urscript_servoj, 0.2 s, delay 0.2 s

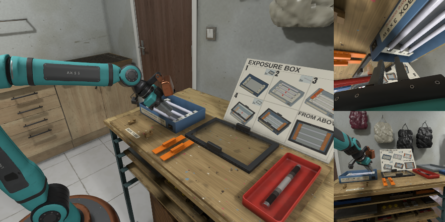R joints 46 -17 119 -19 39 39, 420 -434 99, 29 -60 -75, 94 32 12, 26. Base. Camera -295 -733 498, 82 35 -46, 37 -93 -6
servoj([0.7984, -0.2894, 2.0805, -0.3349, 0.6734, 0.6836])
rq_move(196)
set_base([0.000, 0.000, 0.0000])

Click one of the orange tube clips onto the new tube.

servoj([1.0447, -0.3299, 2.1138, 0.2498, 0.6472, -0.2752])
